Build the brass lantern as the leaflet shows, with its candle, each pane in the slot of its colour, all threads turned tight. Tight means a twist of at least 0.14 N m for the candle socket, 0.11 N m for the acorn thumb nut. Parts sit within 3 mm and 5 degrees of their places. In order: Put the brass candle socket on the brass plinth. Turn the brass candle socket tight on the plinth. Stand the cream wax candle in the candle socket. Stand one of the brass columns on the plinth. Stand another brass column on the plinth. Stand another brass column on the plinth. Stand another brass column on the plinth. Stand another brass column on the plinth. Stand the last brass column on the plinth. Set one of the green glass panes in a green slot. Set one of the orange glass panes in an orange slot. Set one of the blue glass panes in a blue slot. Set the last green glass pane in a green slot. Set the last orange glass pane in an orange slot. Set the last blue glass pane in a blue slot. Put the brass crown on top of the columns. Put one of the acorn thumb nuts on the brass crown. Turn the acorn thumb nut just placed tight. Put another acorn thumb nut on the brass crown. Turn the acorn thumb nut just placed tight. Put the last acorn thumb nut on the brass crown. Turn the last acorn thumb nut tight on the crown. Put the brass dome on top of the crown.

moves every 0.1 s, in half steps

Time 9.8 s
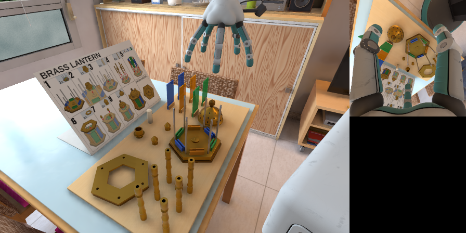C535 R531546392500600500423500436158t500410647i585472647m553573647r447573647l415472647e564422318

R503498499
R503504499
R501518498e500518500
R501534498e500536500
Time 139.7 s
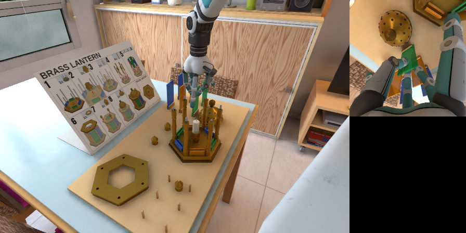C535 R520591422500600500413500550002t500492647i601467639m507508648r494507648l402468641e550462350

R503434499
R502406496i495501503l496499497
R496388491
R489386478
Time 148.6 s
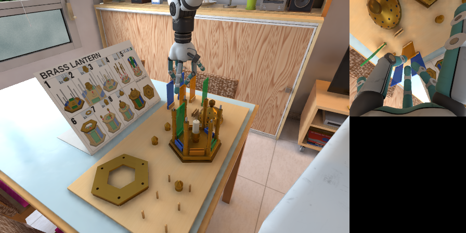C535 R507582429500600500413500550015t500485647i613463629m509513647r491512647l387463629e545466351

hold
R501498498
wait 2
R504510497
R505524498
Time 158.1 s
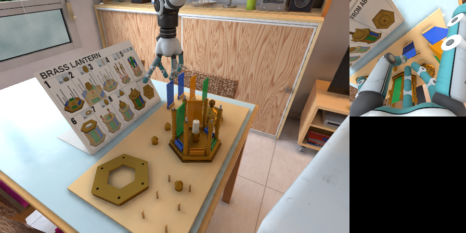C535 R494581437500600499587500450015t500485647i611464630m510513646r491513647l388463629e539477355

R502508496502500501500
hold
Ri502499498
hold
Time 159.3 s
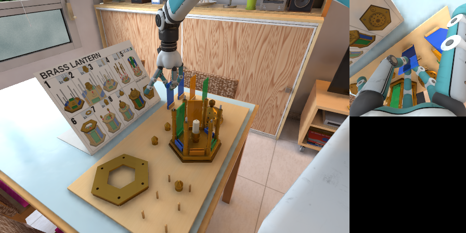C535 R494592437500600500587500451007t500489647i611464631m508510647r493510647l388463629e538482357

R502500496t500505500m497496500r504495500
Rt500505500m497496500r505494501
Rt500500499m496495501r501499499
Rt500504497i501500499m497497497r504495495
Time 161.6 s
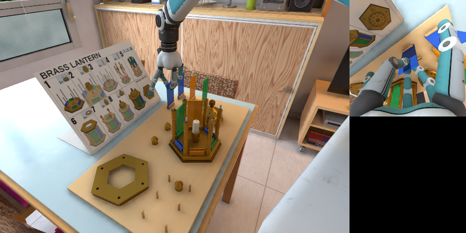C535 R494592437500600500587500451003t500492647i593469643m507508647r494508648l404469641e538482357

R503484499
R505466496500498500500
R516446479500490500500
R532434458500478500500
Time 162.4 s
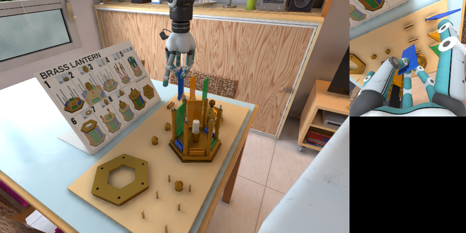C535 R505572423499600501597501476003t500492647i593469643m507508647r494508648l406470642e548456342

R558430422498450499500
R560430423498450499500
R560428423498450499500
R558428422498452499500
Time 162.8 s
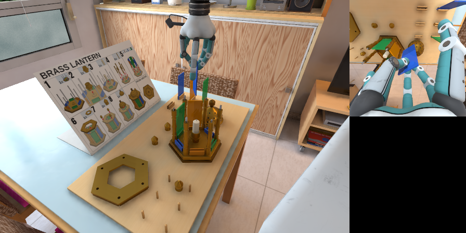C535 R518556404499600501598501517003t500492647i593469643m507508647r494508648l406470642e558441325

R558430422498454499500
R559438425498458499500
R552482435498468499500
R540534447498478499500
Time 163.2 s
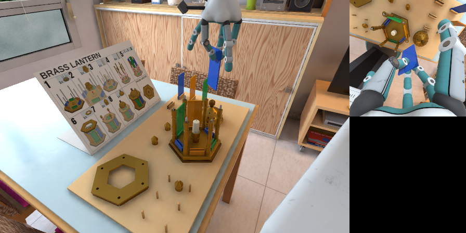C535 R529544390499600501590500544003t500492647i593469643m507508647r494508648l406470642e567432308

R523574471498488499500
R509586491498496499500
R503572499
R500546500
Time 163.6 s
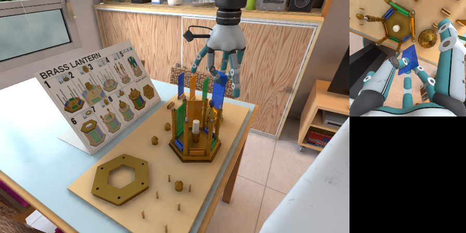C535 R533562385500600499586500550003t500492647i593469643m507508647r494508648l406470642e565434313

R501518498
hold
R503498499
hold
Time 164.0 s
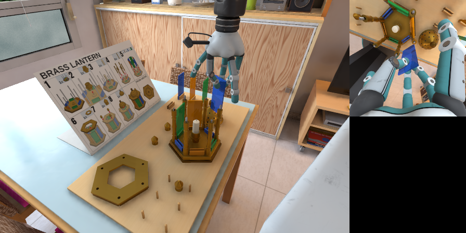C535 R533564385500600499586500550003t500492647i593469643m507508647r494508648l406470642e564435315

Rm495496497r505493496l501500501
hold
hold
R501496498498498499500
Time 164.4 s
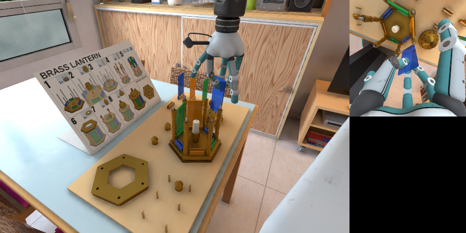C535 R533564385500600499586500550003t500492647i593469643m507509647r494508648l406470643e564435315

R501498498496496498500
R497498496496496498500
R492498493
R487500491
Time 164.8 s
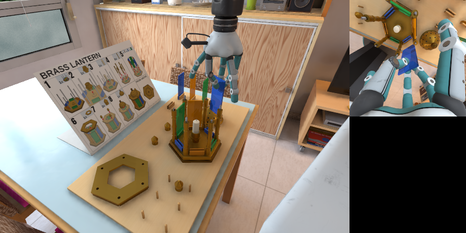C535 R532564384501600497585500552003t500492647i593469643m507509647r494508648l407470643e564435315

R485504490
R489512492
R496518495
R501514498
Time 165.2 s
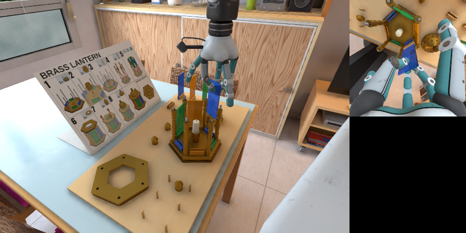C535 R529567383501600497585500552003t500492647i593469643m507509647r494508648l407470643e562436317

hold
hold
hold
Rt500505498m496495497r506493495
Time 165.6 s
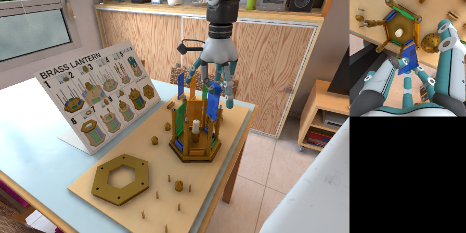C535 R529568383501600497585500552003t500492647i593469643m507509647r494508648l407470643e562436317

hold
hold
R504504497499498502500
R504514497498496499500
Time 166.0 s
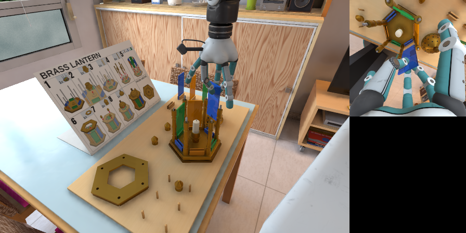C535 R529568383501600497585500552003t500492647i593469643m507508647r494508648l407470643e562436317

R503528499498498499500
R500540500
R503544499
R504542497
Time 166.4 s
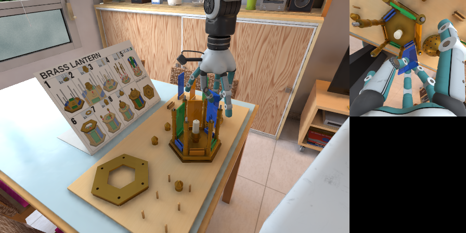C535 R529575383501600496585501553003t500492647i593469643m507508647r494508648l407470643e559439323

R503532499
R501524498
R501520498
R503518499
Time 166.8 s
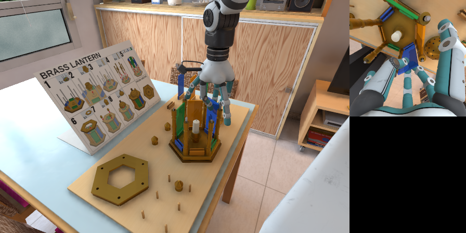C535 R529582382501600496585501553003t500492647i593469643m507508647r494508648l407470643e557441326

R503510499
hold
hold
hold
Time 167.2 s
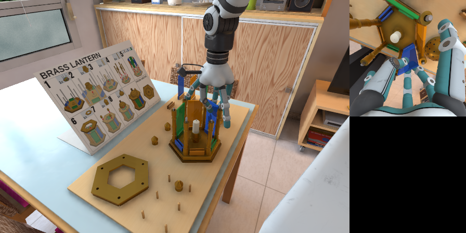C535 R529584382501600496585501553002t500491648i593469643m507508647r494507647l407470643e557442327

R501504498
R500510500501500498500t500504498m497497498r504495497
R500510500t500502499m499499499r501498499
R500506500t500499500m500501500r500501500
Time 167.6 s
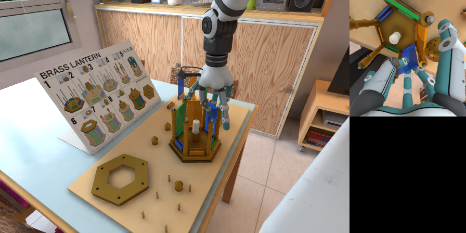C535 R529586383502600497585500553003t500491648i593469643m507508647r494507648l407470643e556443329

hold
Rt500499500m500501500r500501500
Rm501501499r499501499
Rt500497499m502502499r498502499
Rt500494499i506498496m503505499r497505499l494498496
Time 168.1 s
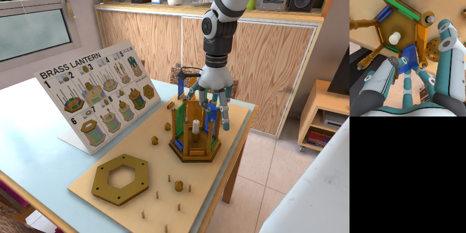C535 R529586383502600497585500553007t500489648i593469643m509510647r493509647l407470643e556443329

Rt500495499i512496493m502503500r498504500l488496492
Ri512496492m500502501l485495490
R503496499i511497491m499500500l488496491
R503480499i505499496l492498494
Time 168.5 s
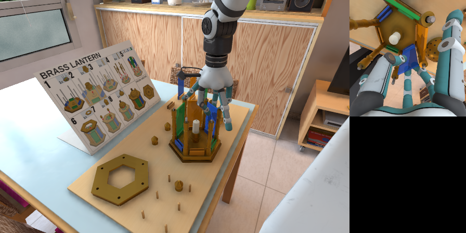C535 R529586383502600497585500553016t500484647i605466636m510513647r491513647l391465633e556443329

R501458503i507498494l497499497
R501434523502510501500i507498493l496499496
R503424549502522501500i504499496
R506450585500540500500i503499497l496499496
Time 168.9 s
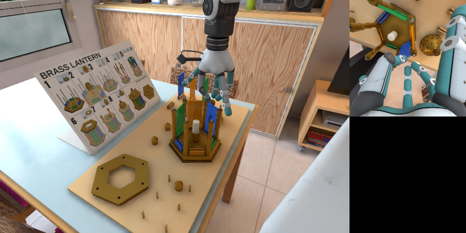C535 R529574388501600498588500547015t500484647i610465632m509513646r491513647l390465632e559439324

R507486613501558498500i502499498
R507510629503570499500
R509512630504574500500i504499496
R510510628504574500500
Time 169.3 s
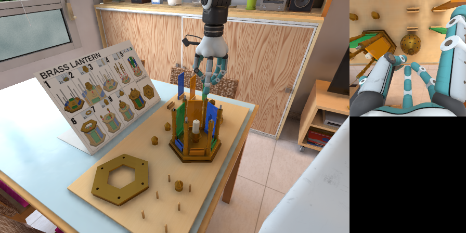C535 R530573414501600498600499500015t500484647i610464632m509513646r491513647l390465632e558449339

R509510626504572500500
R508516618504564502500
R507524604504552502500
R504532564503530499500
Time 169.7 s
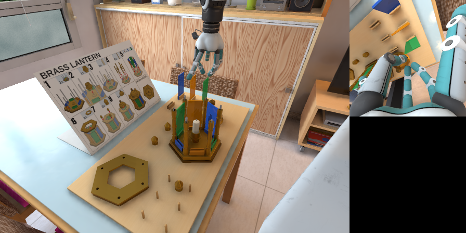C535 R532576437500600499591500458015t500484647i611464631m509513646r491513647l390465632e557465354

R500536521503510499500
R498522499
R500506496502500501500
hold
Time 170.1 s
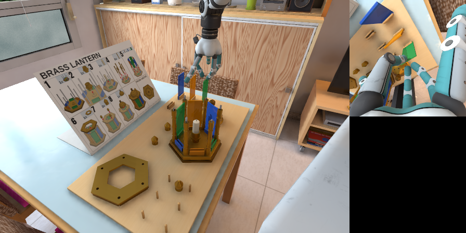C535 R532582442500600499587500450015t500484647i611464631m509513646r491513647l390465632e557469357

hold
hold
R501512498
R502524496
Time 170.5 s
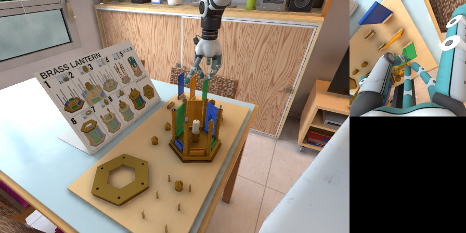C535 R532584442500600500587500450015t500484647i611464631m509513646r491513647l390465632e557469358

R504538497
R503540499t500502500i502499498m499499500r501498500l497499497
R501532498t500505500m497496500r503495500
R501514498t500505500r504495499
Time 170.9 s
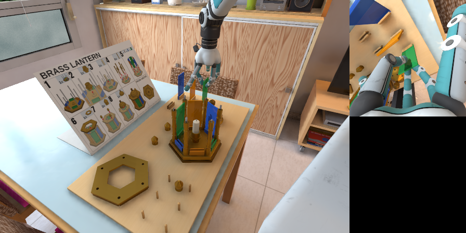C535 R532592442500600500587500450010t500487647i611464631m508511647r492510647l390464631e556473360

Rt500505500m497496500r504495499
R501498498t500505500m497496500r504495501
Rt500505500m496496500r504494502
Rt500500499m495494501r503497500
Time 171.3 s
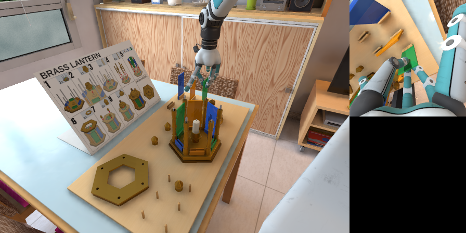C535 R532592442500600500587500450003t500491648i612464630m507508649r494508651l389464631e556473360

Rt500504497i501500499m497497497r505495494l498499498
Rt500508495i498501502m495495494r506493492l501500501
Rt500508496i495501504r506494494l504501504
Ri494502505l506502505
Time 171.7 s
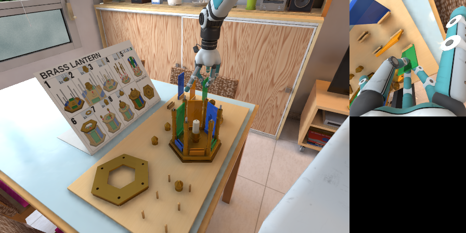C535 R532592442500600500587500450002t500491647i609465633m507507647r494507648l391465633e556473360

R501494498i494502504l506502505
R501482498t500505497i494502505l505501504
R501462498i494502504r505493495l504501503
R501428498i494502504l502501501
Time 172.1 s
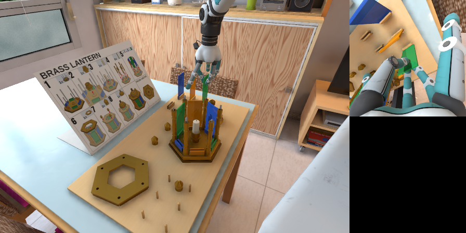C535 R532587442500600500587500450002t500491647i600468639m507508647r494507648l398467638e556471359

R500400496i498501502
R501384482i497501502l502501501
R501388462l505501503
R502408430i500499500l506501503
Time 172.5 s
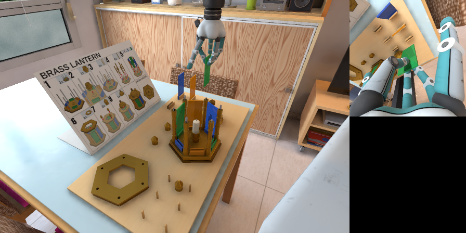C535 R532566439500600500587500450002t500491646i597469642m507507647r494507648l400468640e558459350

R502434401i500500499l505501503
R502450383i500500499l504501502
R503458378
R501460377i497501502l502501501
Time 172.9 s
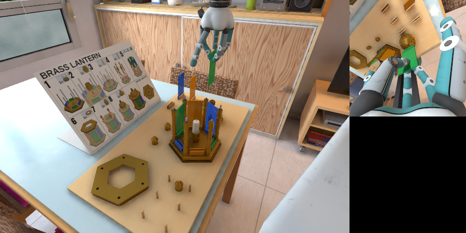C535 R532553412500600501587501450002t500491646i597468641m507507647r494507648l406469643e562442331

R501462377
R503460378
R504460379
R503460378
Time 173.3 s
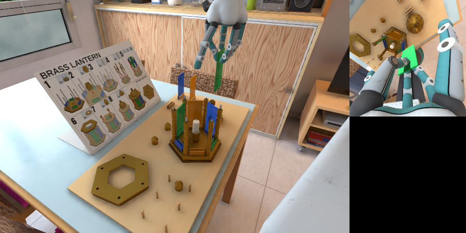C535 R533546390500600501587501450002t500491646i594469643m507507647r494507648l407470643e568432308

R503470381
R503504394
R501546414
R501582453
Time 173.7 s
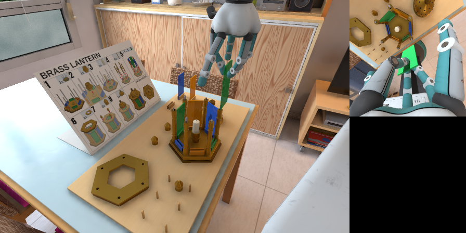C535 R533549366500600501587500450002t500491646i594469643m507508647r494507648l407470643e574429292

R501598485
R500582500
R500550500
R503520499
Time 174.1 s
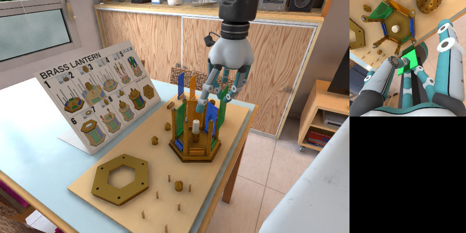C535 R533564365500600499587500450002t500491646i594469643m507507647r494507648l407470643e569431301

R503506499
hold
hold
hold
hold
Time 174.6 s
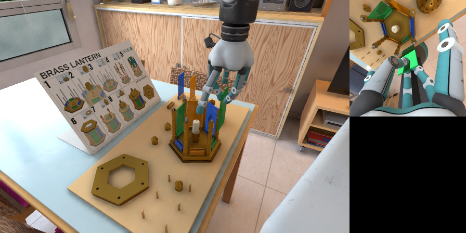C535 R533564365500600500587500450002t500491646i594469643m507507647r494507648l407470643e569431302

R496498503
R492498507497498501500
R488500509497496501500
R485504510
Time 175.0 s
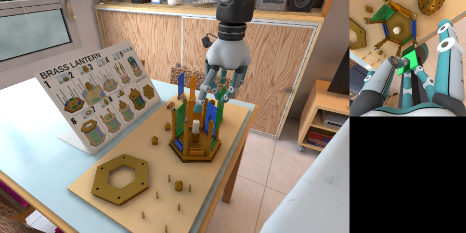C535 R531564367500600499587500451002t500491646i594469643m507507647r494507648l407470643e567431303

R490512506
R496518503
R500512500
hold
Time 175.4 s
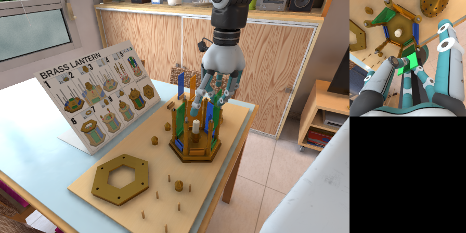C535 R529568368500600498588499452002t500491646i594469643m507508647r494507648l407470643e565432307

R503498499
hold
hold
hold
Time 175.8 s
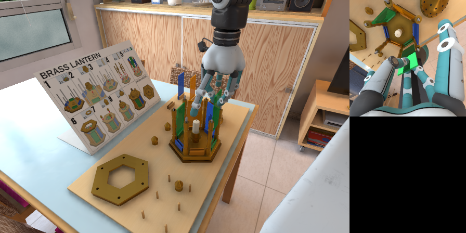C535 R529568368500600499588500452002t500491646i594469643m507507647r494507648l407470643e565432307

R502506501
R501516503499502502500
R501528503
R502538501
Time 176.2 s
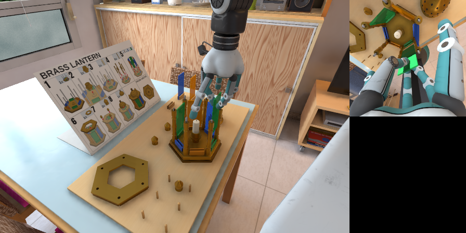C535 R529570368499600498587500451002t500491646i594469643m507507647r494507648l407470643e564433310

R503544499
R503542499
R503534499
R501526498
